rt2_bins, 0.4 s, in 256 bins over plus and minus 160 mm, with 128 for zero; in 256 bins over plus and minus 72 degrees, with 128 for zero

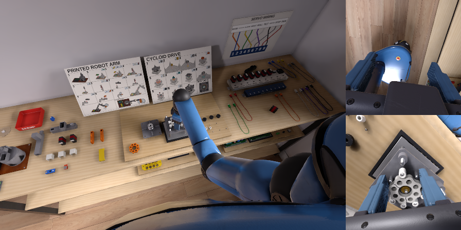R 539 -172 963, 0 0 -100, -76 65 0, 54. L 102 548 1012, 0 1 -100, 100 -8 0, 94. Base. Head -15 57. Camera 98 -18 1758, 53 -14 -84, -26 -97 0

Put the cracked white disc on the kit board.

0 126 132 145 128 128 128 119 128 128 128 128 128 128 0 128 128 128 128 128
